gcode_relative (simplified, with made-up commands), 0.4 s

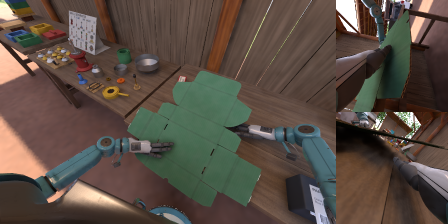R 560 -211 759, -2 30 -95, 32 91 28, 29, tips 56 104 74, 27 143 97, 5 153 102. L 403 183 737, 64 -32 -70, -5 89 -45, 31, tips 58 -103 75, 26 -144 96, 5 -153 102. Base. Head 20 50. Camera 150 26 1333, 61 22 -76, 34 -94 0

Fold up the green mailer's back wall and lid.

T1 G91 G1 X15.4 Y60.4 Z-11.9 A8.8 B-4.9 C-1.2 S29.4
T2 G91 G1 X0.1 Y-0.5 Z1.1 A0.0 B0.0 C0.0 S30.5
T2 M100 (thumb) -2.4 -1.2 0.0
T2 M100 (index) 0.0 0.0 1.1
T2 M100 (middle) 0.1 -2.0 -0.6
